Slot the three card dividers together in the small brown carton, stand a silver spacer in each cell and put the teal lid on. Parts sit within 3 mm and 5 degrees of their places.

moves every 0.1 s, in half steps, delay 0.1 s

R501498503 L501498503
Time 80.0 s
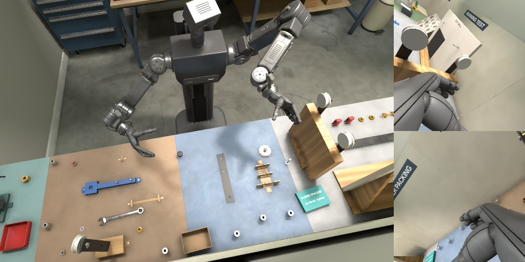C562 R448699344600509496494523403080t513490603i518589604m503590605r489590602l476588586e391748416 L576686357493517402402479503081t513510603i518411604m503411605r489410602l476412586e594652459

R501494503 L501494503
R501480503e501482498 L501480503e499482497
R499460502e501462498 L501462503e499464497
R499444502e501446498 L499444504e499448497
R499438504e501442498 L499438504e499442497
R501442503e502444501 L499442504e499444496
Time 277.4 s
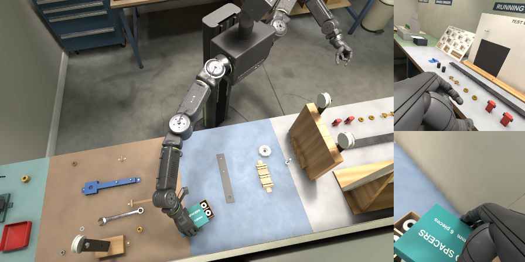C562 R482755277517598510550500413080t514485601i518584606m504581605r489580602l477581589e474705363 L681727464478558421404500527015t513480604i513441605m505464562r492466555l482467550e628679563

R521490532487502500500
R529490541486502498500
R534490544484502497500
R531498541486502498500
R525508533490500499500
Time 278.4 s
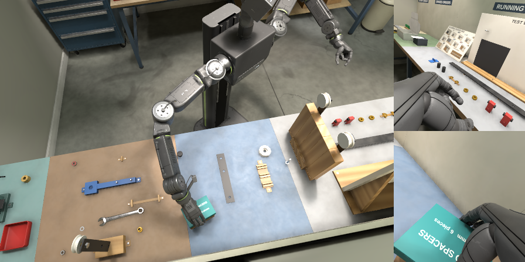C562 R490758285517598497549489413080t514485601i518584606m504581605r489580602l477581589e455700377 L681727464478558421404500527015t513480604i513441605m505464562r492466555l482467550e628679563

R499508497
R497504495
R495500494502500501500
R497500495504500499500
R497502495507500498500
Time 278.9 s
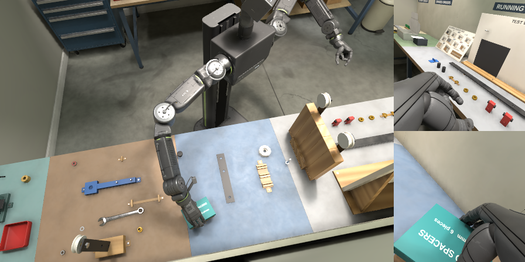C562 R489759285517598497549489413080t514485601i518584606m504581605r489580602l477581589e457701376 L681727464478558421404500527015t513480604i513441605m505464562r492466555l482467550e628679563

R499504496507500498500
R499504497509500499500
R499506497511500499500
R499506497513500500500
R499508497511500499500
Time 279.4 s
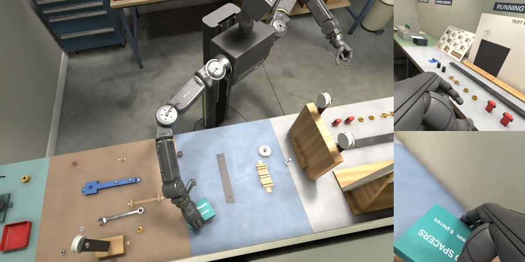C562 R489761284518598504549494413080t514485601i518584606m504580605r489580602l477581590e459703373 L681727464478558421404500527015t513480604i513441605m505464562r492466555l482467550e628679563

R499512497509500499500
R499516497
R500518500504500499500
R500516500
R500512500
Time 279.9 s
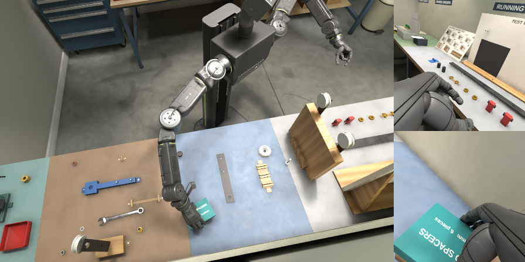C562 R489763284519598509549499413080t514485601i518584606m504580605r489580602l477580590e463705371 L681727464478558421404500527015t513480604i513441605m505464562r492466555l482467550e628679563

R499508502
hold
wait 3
Rt498503501i500499500m500498500r500498500
Rt500499500i500501500m500499500r500499500l500499500
Rt500499499m500501500r500501500l500501500
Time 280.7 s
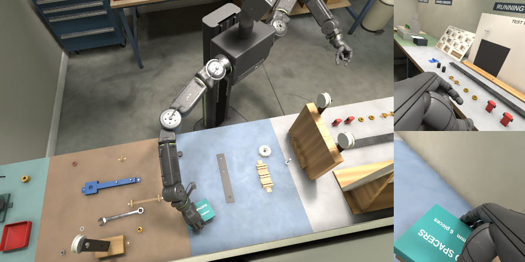C562 R489765284519598509549499413080t514484601i518584606m504580605r489580602l477581590e463706371 L681727464478558421404500527015t513480604i513441605m505464562r492466555l482467550e628679563

Rt500499499i500502500m500502500r500502500l500502499
Rt500499499i500503499m500503500r500503500l500501500
Rt499498499i500503499m500503500r500503500l500503499
Rt497494496i500510495m500511498r500511498l499508495
Rt496494495i500509495m500514495r500515495l500511493
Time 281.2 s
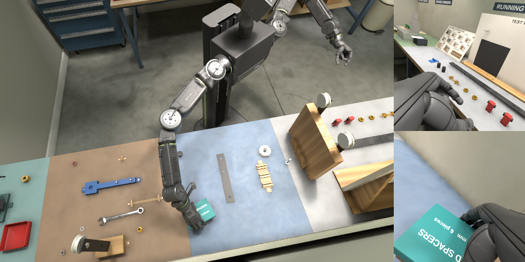C562 R489765284519598510549499413080t515480599i518587605m504584605r489583602l477583589e463706370 L681727464478558421404500527015t513480604i513441605m505464562r492466555l482467550e628679563

Rt498496497i500508496
Rt500501501i500504498l499507495
Rt501503503i500502499l499505496
Rt502504503l499503498
Rt501504502
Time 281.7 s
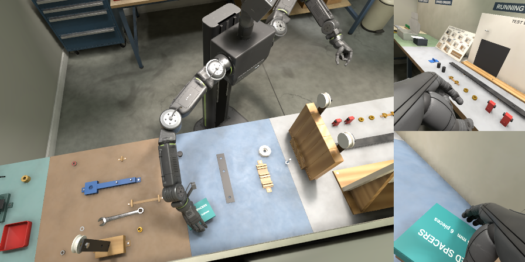C562 R489765284519598510549499413080t512477597i518597600m503597601r489598597l477592583e463706370 L681727464478558421404500527015t513480604i513441605m505464562r492466555l482467550e628679563

Rt500503501l499503498
hold
Rl500501499
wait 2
R499492502
R499484502
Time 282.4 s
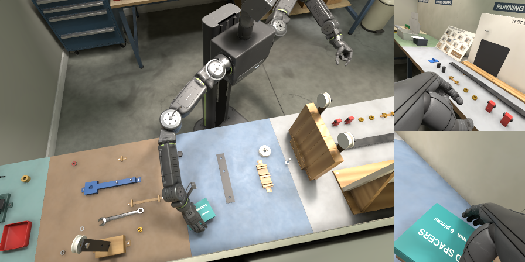C562 R489765284519598510549499413080t513481599i518597600m503598600r489598597l477595580e463706370 L681727464478558421404500527015t513480604i513441605m505464562r492466555l482467550e628679563

R499464502
R497442501
R496410499
R492384498
R489368496
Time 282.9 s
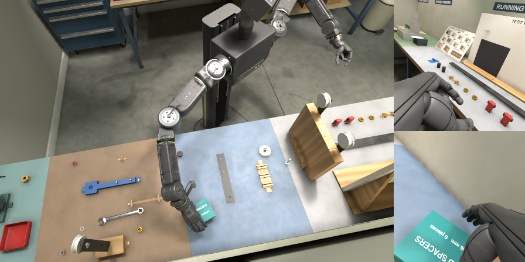C562 R489757283519598510549499413080t513481599i518597600m503598600r489598597l477596580e462703371 L681727464478558421404500527015t513480604i513441605m505464562r492466555l482467550e628679563

R485364495
R486386498
R488414498
R494448500
hold
